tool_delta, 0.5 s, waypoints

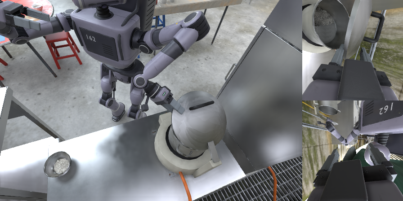R -418 314 592, 94 34 8, -15 18 97, 94. L 134 556 343, 77 52 -36, 34 -82 -46, 51. Camera 974, 3 82 58, 100 -3 0

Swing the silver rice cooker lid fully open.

R500500500 L487606493493500541499
